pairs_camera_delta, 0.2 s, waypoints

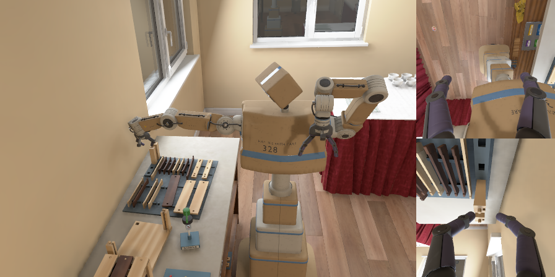R -374 36 2146, 12 50 86, -98 -6 18, 39, tips 0 -28 146, 0 28 147. L 469 64 1486, 6 86 50, -99 -2 16, 126, tips 0 75 146, 0 -74 147. Base. Camera 1271, -6 -86 -50

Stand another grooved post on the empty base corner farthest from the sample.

R: position x=+0 y=+0 z=+1 rotation rx=+0.1 ry=+0.0 rz=+0.0 grip=+1 thumb thumb_x=+0 thumb_y=+0 thumb_z=-1 index index_x=+0 index_y=+0 index_z=+0 | L: position x=+0 y=-1 z=+1 rotation rx=+0.1 ry=+0.0 rz=+0.0 | base forward=-10 left=+0 turn_left=+0.0
